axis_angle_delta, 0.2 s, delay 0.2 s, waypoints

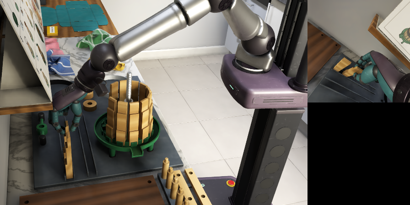R 712 275 145, 0 0 -100, 99 16 0, 13, tips 15 30 124, 23 59 125, 6 58 126, -10 40 66, -21 39 59. Base. Camera 630 1134 791, -16 -83 -54, -99 14 7

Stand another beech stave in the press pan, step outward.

position: 0.0 0.0 0.0; gripper: 1.0; thumb: 0.0 -0.4 0.0; index: 0.0 -0.8 0.0; middle: 0.0 -0.7 -0.1; ring: 0.0 0.0 0.0; little: 0.1 -0.1 -0.2
